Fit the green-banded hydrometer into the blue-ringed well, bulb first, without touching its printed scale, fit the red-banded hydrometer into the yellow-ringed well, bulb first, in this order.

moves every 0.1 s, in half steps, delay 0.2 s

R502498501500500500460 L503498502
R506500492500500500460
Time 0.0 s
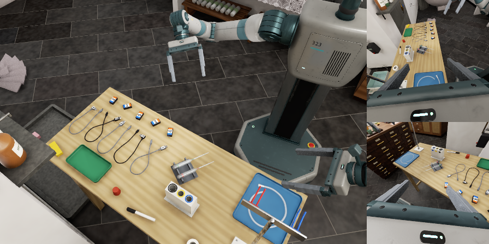C554 R503725470514562423404527504128e537736571 L584708351432561541553501585128e695715350

R508504479500500500460
R509510453500500500460
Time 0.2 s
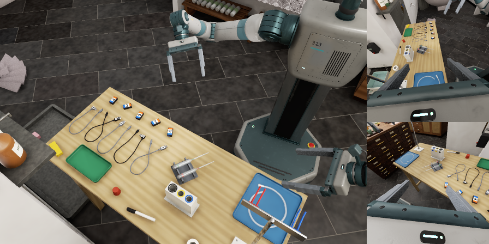C554 R503725470514562423404527504095e537736571 L584708351432561541553501585128e695715350

R504518425500500500460 L503498500
R494524398499500502474
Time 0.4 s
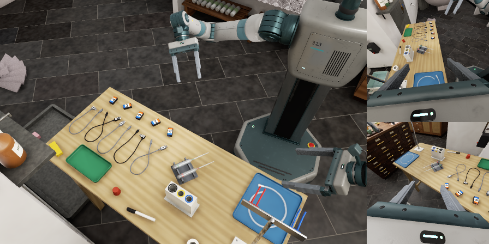C554 R503725468514562423404527504071e536736571 L584708351432561541553501585128e695715350

R482530377
R471534364
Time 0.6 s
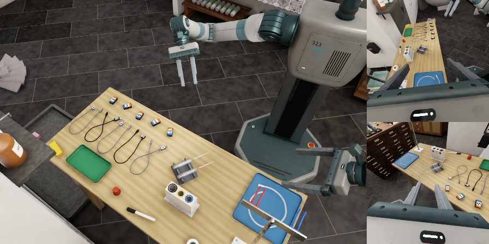C554 R503728458515562423404527504030e531736567 L584708351432561541553501585128e695715350

R464536360
R462538360499506502500e416454431
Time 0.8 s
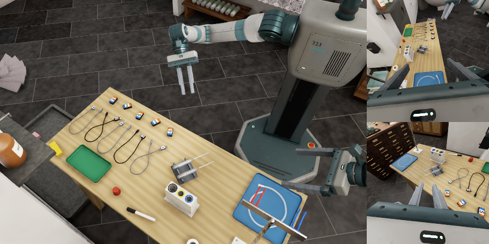C554 R501730449515562423404527503030e528735564 L584708350432561541553501585128e695715350

R462542360499514504500e422452430
R471548367501526508500e432458433
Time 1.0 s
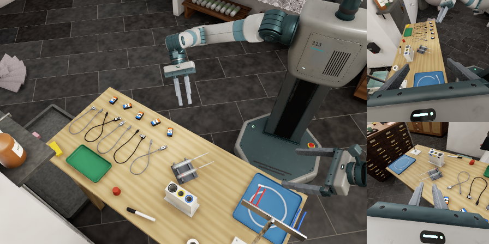C554 R497735433515563423404527504030e517730555 L584708350432561541553501585128e695715350

R485552379504540512500e446476430
R503552399504550512500e464506426
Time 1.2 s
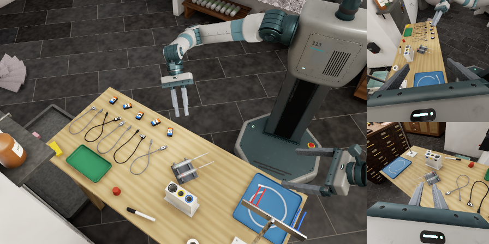C554 R494738424511563423404526508030e513727553 L584708351432561541553501585128e695715350

R525550427505556513500e487546418
R541546448505558513500
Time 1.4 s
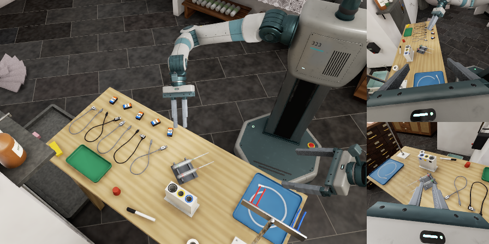C554 R493745411496565425405521524030e506725543 L584708350432561541553501585128e695715350

R559546468507562515500
R578548484510568514500
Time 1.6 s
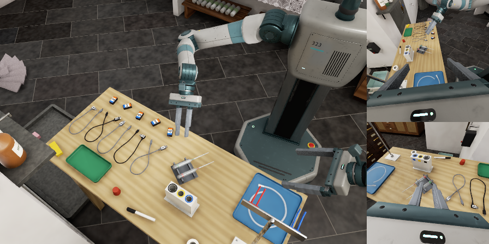C554 R495749407484567427409518536030e506727540 L584708350432561541553501585128e695715350

R577536491507558510500e537594362
R560520498505540506500e496520402
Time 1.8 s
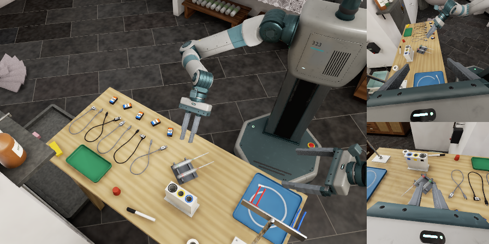C554 R502755404464568436419512558030e510742524 L584708351432561541553501585128e695715350

R539512501505524503500e451448438
R530512502504516501500e427408451
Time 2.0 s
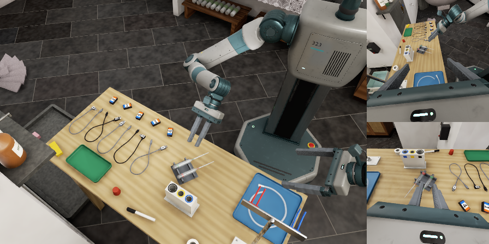C554 R507757404455568442427509567030e512747518 L584708350432561541553501585128e695715350

R523514509504516501500e423390450
R522516511506516499500e433398445
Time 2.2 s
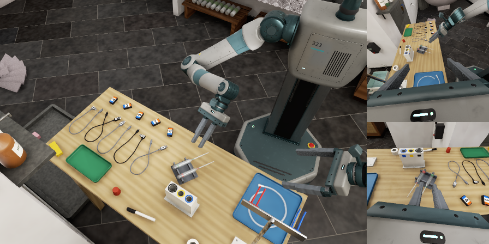C554 R511758403450568446432507573030e506740510 L584708350432561541553501585128e695715350

R519516511506516499500e450414443
R520516509506514499500e470442442
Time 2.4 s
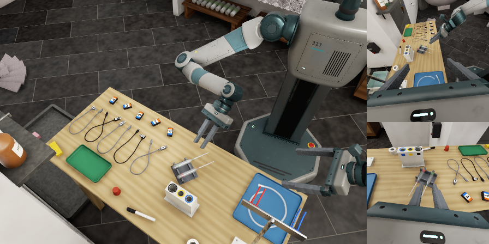C554 R512760404447568450436506577030e499730505 L584708351432561541553501585128e695715350

R520514509504514501500e486468444
R526516508504514501500e498490440
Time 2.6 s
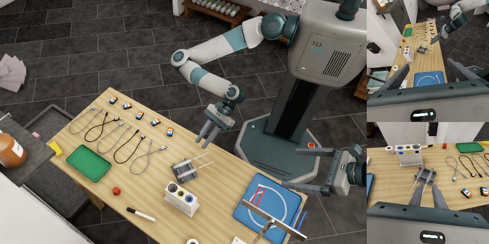C554 R514761405444569453440505580030e496724500 L584708350432561541553501585128e695715350

R533520506506518499500e508506430
R538526505506520499500e519518421
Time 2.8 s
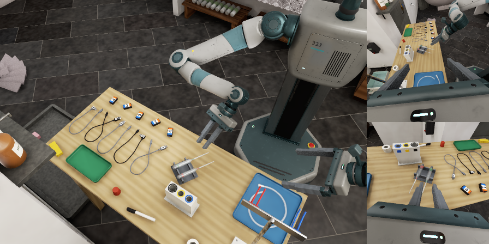C554 R516763406442569456443504582030e496723495 L584708351432561541553501585128e695715350

R543530501507522500500e515498403
R539530501507520500500e509476401
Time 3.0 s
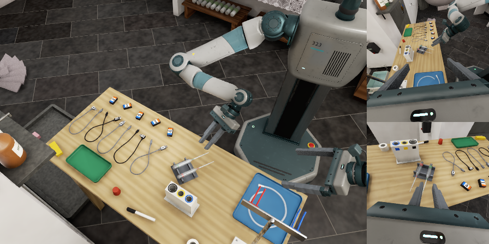C554 R518764406440570460447503585030e496723492 L584708351432561541553501585128e695715350

R530528496504516501500e505466413
R518522495503510500500e504476442
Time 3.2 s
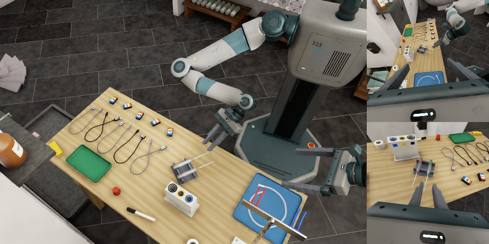C554 R523768406437570466454501589030e498723480 L584708350432561541553501585128e695715350

R511512498e505488469
R504504501
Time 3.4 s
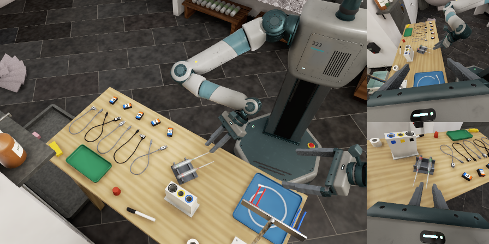C554 R524770405436570469457500590030e498720474 L584709350432561541553501585128e695715350

hold
R502498501500500500500
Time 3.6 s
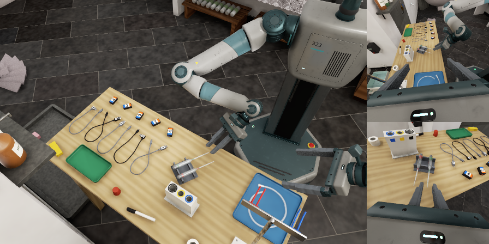C554 R525771405436571470458500591030e498720473 L584708350432561541553501585128e695715350

hold
hold
R500506500e501496496
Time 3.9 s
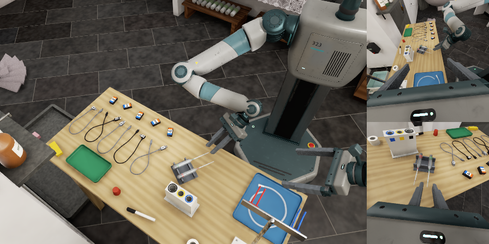C554 R525771405436571470458500591030e498720473 L584708350432561541553501585128e695715350

R497514498500500500497e499492494
R493524495e497484490
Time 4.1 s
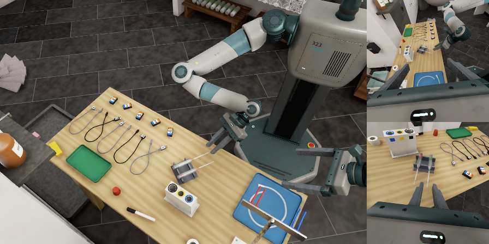C554 R525771405436571470458500591030e498720473 L584708350432561541553501585128e695715350

R491530496500502500491e495482489
R492528497e495482489
